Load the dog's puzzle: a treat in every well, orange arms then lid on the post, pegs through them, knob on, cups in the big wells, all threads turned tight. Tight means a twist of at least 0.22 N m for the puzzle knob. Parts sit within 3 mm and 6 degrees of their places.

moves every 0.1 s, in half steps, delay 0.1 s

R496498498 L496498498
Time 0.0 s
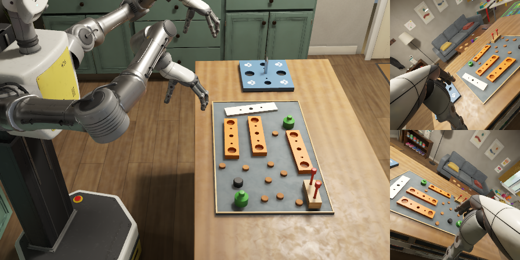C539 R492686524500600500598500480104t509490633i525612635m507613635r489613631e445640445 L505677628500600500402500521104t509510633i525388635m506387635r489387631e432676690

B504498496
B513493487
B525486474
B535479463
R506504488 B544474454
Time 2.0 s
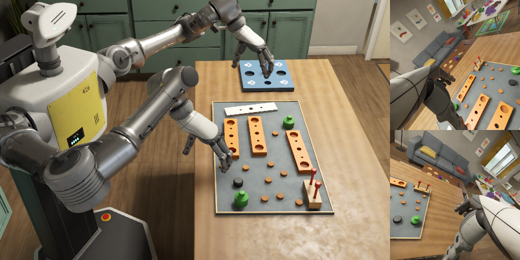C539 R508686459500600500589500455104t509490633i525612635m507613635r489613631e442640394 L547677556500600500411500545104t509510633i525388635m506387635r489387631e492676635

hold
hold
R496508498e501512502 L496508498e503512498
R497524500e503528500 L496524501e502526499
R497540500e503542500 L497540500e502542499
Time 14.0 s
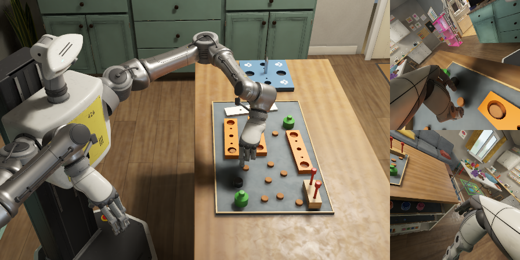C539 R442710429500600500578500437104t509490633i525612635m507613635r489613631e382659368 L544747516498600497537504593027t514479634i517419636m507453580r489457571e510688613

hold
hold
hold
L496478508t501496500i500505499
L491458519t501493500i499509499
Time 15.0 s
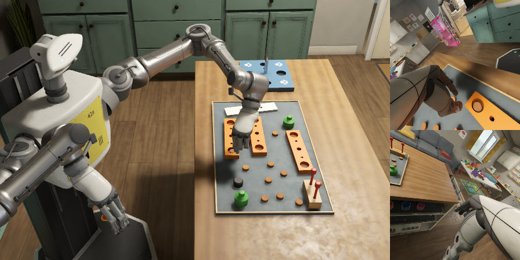C539 R442710430500600500578500437104t509490633i525612635m507613635r489613631e382659368 L535741533500600499537501593002t516463634i517436636m507453580r489457571e500681626

L482526533503500500500t500497500i500503500
L492520513t500498499i501504499m500500499
L496508505t500493498i501508498m500500497r500499498
Lt500499500i500500501m499500500r500500501
Lt500498500i500502500r499500500
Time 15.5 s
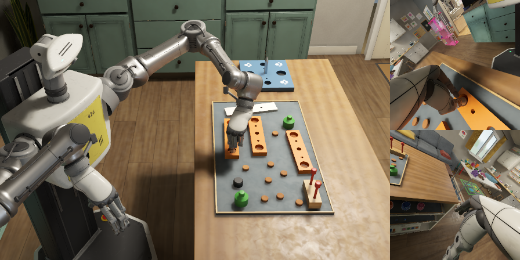C539 R442710429500600500578500437104t509490633i525612635m507613635r489613631e382659368 L534745535500600500537500593000t517458633i518442635m507453578r489456570e498681629

Lt499503501i499496501m500500502r500500501
Lt500501501i500498500
Lt500499501i500503501
Lt501496500
Lt501494500i501506500
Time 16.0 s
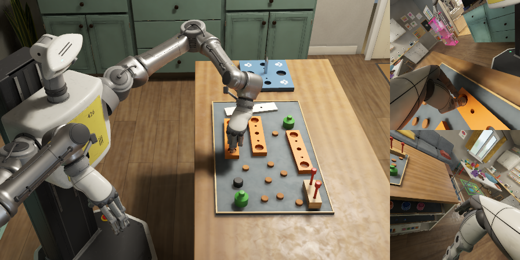C539 R442710429500600500578500437104t509490633i525612635m507613635r489613631e382659368 L534745535500600500537500593000t517459635i518442636m507453580r489456571e498681629

Lt500498499
Lt500494498i501507498m500500498r500500499
Lm500500496r500500497
Lt501494499
Lm500500497r500500497
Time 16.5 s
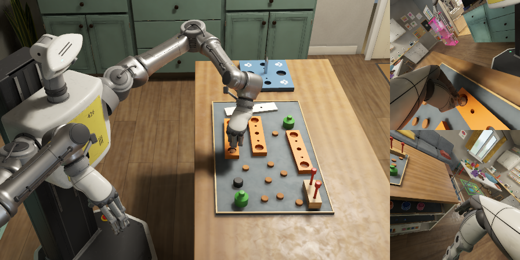C539 R442710429500600500578500437104t509490633i525612635m507613635r489613631e382659368 L534745535500600500537500593000t517457634i518445635m507453577r489456569e498681629

Lm500500497r500500497
Li501504499r500499498
Lt501495498i501503499
Lm500500501
Lm500500501r500500501
L497502500t501496499i500501500m500500502
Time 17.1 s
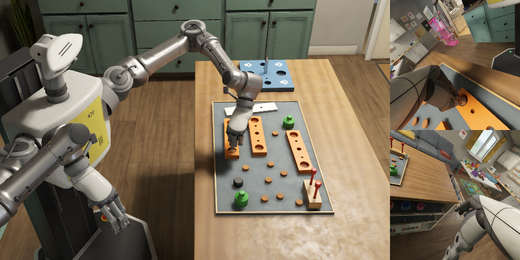C539 R442710429500600500578500437104t509490633i525612635m507613635r489613631e382659368 L534745535500600500537500593000t517458635i519446635m507453575r489455566e498681629

L496510498t501496499m500500502r500501502
L496516498
L498514497t501495498i500503499m500500501
L497510500m500500498r500500499
L498506501r500499498
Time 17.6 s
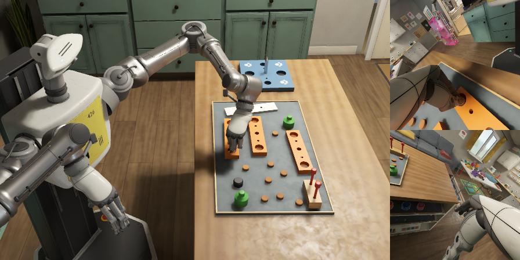C539 R442710429500600500578500437104t509490633i525612635m507613635r489613631e382659368 L534748535500600500537500593000t517457634i518445636m507453577r489456568e498682628

L498504501i501503499
L497500500m500500499
L494500499i501502499m500500499r500500499
L494500499t501496499i500500499r499500500e502492496
L493500500t501496499m500500501r500500501e502494496
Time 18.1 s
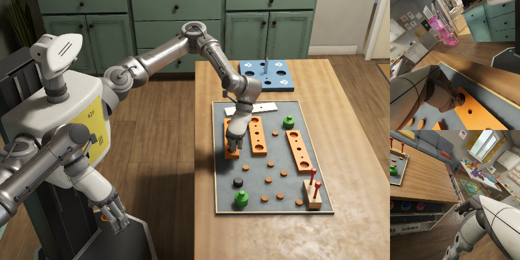C539 R442710429500600500578500437104t509490633i525612635m507613635r489613631e382659368 L533748535500600500537500593000t517458634i519446635m507453574r489455566e498682628

Lt501497499m500500502
L494500499t501496499r500501502
Lm500500502
L497498500t501495498m500500501
L497492500
